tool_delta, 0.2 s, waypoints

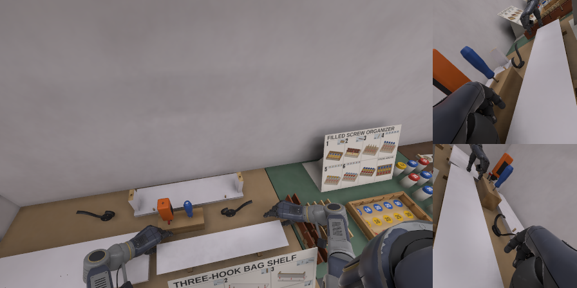R 246 790 322, -34 93 14, -88 -36 30, 46, tips 13 4 124, 15 85 125, 6 43 75, -10 40 66, -21 39 60. L -209 790 234, 26 93 26, -71 36 -61, 46, tips 14 -4 124, 15 -85 125, 6 -44 74, -10 -40 66, -21 -39 60. Base. Camera 1705, 0 71 70, 100 0 0

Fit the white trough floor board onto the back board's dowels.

R501510479498497499485t505511500i500500500m500500500r500500500l500500500 L502491478503497501485t504489501i500500500m500500500l500500500 B500500500
